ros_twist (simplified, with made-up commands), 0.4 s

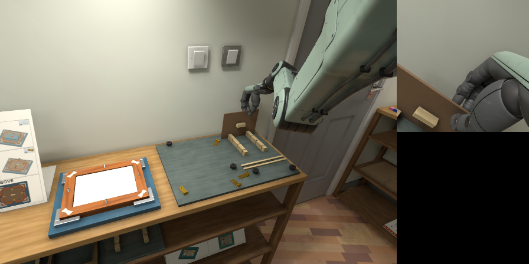R 654 -452 148, 8 -2 -100, 98 -18 8, 12, tips 20 40 148, 31 72 150, 8 72 150, -13 49 80. Base. Camera 6 258 588, 71 -48 -52, -53 -85 5

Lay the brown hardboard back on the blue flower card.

twist: {linear: {x: 0.000, y: 0.000, z: 0.000}, angular: {x: 0.00, y: 0.00, z: 0.00}}
gripper: {position: 0.003}
thumb: {thumb_x: 0.000, thumb_y: 0.010, thumb_z: 0.000}
index: {index_x: 0.000, index_y: -0.014, index_z: 0.001}
middle: {middle_x: 0.000, middle_y: -0.014, middle_z: 0.000}
ring: {ring_x: 0.000, ring_y: 0.000, ring_z: 0.000}
cmd_vel: {linear: {x: 0.000, y: 0.000}, angular: {z: 0.000}}
